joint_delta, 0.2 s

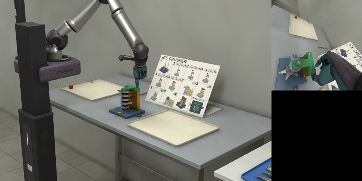R joints 39 48 -23 99 -120 -66 32, 375 -284 166, 0 -1 -100, 65 76 0, 13, tips 15 27 124, 15 67 125, 6 43 74, -10 40 65, -21 39 59. Torso joints 860. Base. Camera -1142 -1862 813, 66 69 -30, 72 -69 0

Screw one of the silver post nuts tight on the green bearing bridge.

R496531503443427443452501t500500500i500500500m500500500r500500500l500500499 B500500500
